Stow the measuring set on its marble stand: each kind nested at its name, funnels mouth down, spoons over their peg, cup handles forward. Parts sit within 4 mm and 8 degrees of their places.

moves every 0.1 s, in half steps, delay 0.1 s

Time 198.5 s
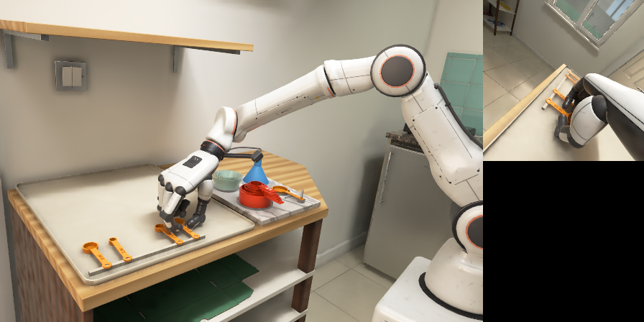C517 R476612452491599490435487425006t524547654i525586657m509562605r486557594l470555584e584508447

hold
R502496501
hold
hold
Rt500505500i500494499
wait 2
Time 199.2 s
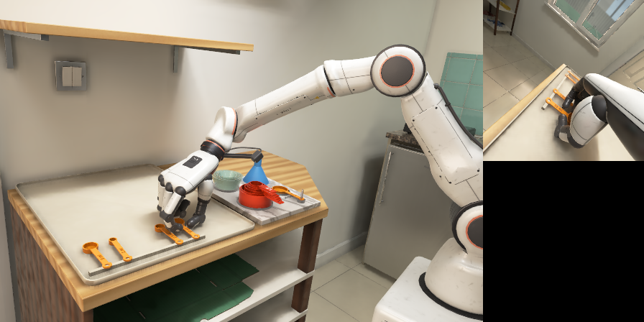C517 R476612452491599490435487425004t524548654i525585657m509562605r486557594l470555584e584508447

Rt500503500i500495500
Rt500498500i500499500
Rt500499499i500499499m500500499r500500499l500500499
Rt501501498i501498498m500500496r500500496l500500496
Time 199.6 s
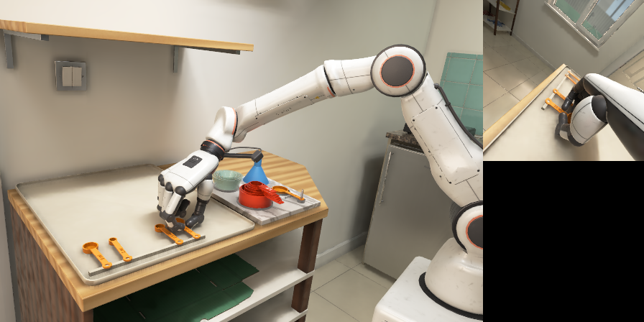C517 R476612452491599490435487425000t524551654i526580656m509562605r486557594l470555584e584508447

Rt501503499i501497499m500500495l501500496
Rm500500495r500500496l501501496
Rm500500496r500500496l501501497
Ri500498499m500500496r500500496l500501497
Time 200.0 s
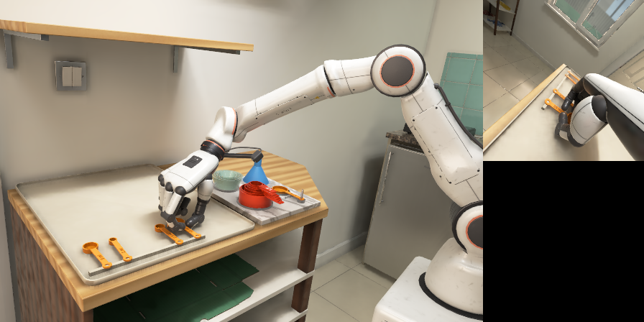C517 R476612452491599490435487425000t525552654i527579656m509562599r486557589l470556580e584508447

Rm500500496r500501497l500501497
Rr500501497
R503494499
R504484500r499502498
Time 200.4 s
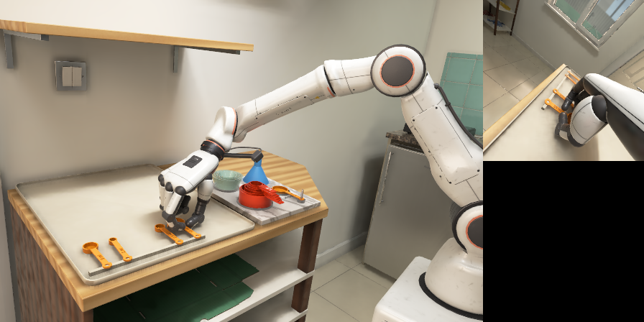C517 R476612452491599490435487425000t525552654i526579656m509562595r486558585l470557576e584508447

R510460506
R522432518500502500500m500501499
R540416535
R561412554500502500500
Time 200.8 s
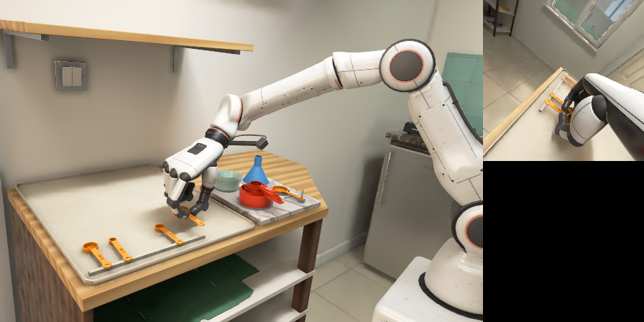C517 R479602455491599491435487425000t525552654i526579656m509563594r486559584l469557576e588506446

R580422573
R592444580499502497500
R596468585499502497500
R598488586499502497500
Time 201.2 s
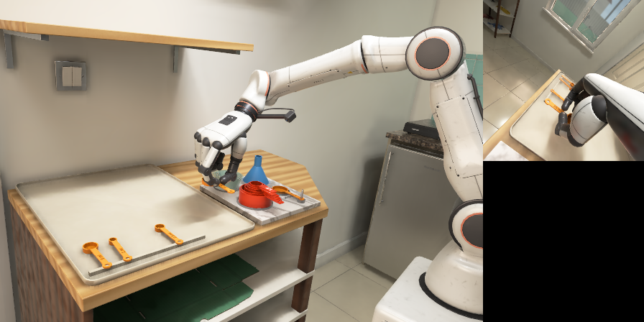C517 R496588470489599491434486426000t525552654i526579656m509563594r486559583l469557576e600499447

R601498589499502495500
R600500587499502495500
R598500586500502496500
R600502587500502496500
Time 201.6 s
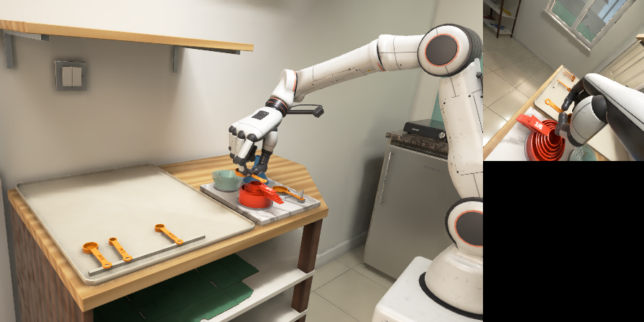C517 R517587489489599491432486428000t525552654i526579656m509563594r486559583l469557576e609497450

R599512588500502496500
R598526586500502496500
R585540573500502496500
R571550560500502496500
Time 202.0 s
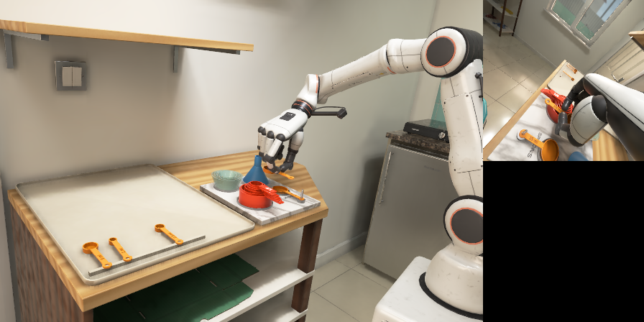C517 R540592509489599491430486430000t525552654i526579656m509563594r486559583l469557576e615498458

R548546540
R526532522
R511514509
Rt499502499
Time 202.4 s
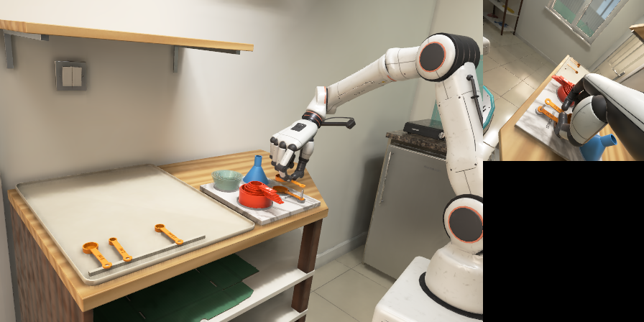C517 R546599515491599491430487430000t525552654i526579656m509563594r486559583l469557576e615500462

hold
Ri500498499
hold
Rt500502500
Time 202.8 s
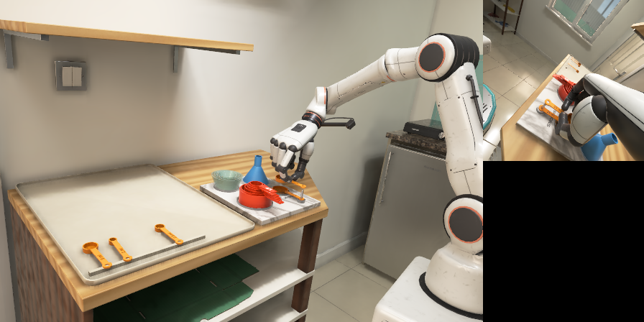C517 R547599515491599491430488430000t524552654i526579656m509563594r486559583l469557576e615500463

hold
hold
hold
hold
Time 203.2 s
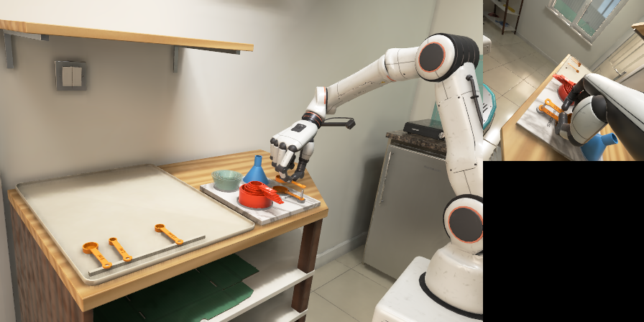C517 R547599515491599491430488430000t524552654i526579656m509563594r486559583l469557576e615500463

R501500498
hold
hold
R502498497
hold
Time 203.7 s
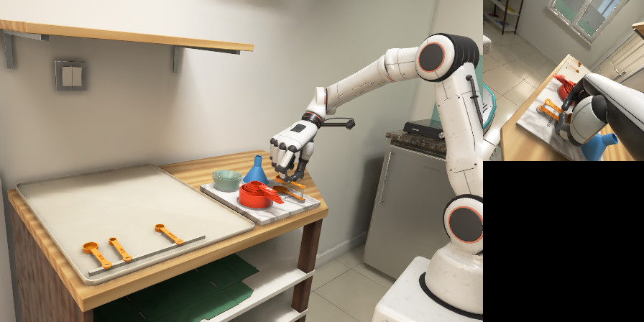C517 R547599515491599491430488430000t524552654i526579656m509563594r486559583l469557576e615500463

R501498498
R501500498499496506500
R500502496497490510500
R502504497
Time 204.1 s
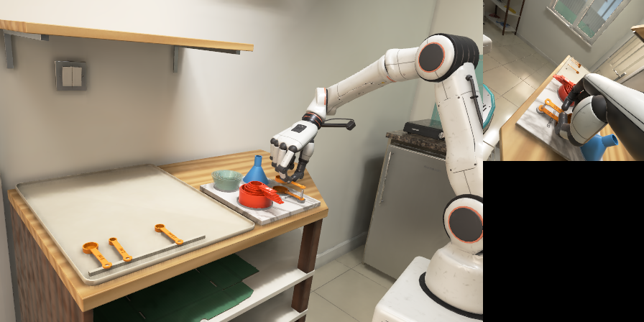C517 R546600515488599490433484428000t524552654i526579656m509563594r486559583l469557576e615501464

R501506498
R501508498
R501512498
R501514498
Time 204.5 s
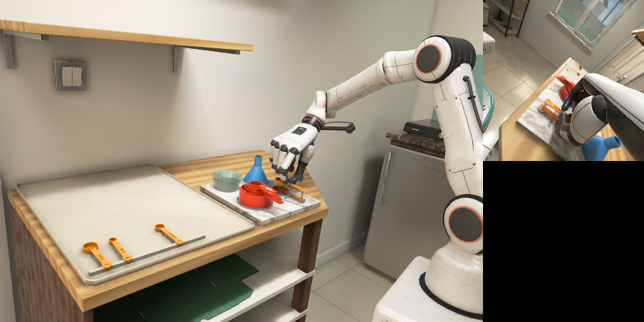C517 R546601515488599489433484427000t524552654i526579656m509563594r486559583l469557576e614501464

R501514498
R501514498
R502514497
R502514497
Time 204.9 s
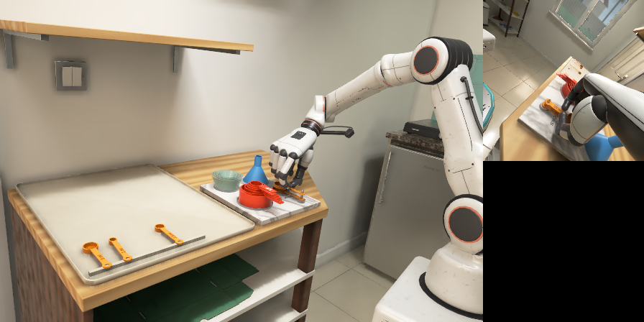C517 R546605514488599489433484427000t524552654i526579656m509563594r486559583l469557576e613502466

R501512498
hold
R503500499
hold
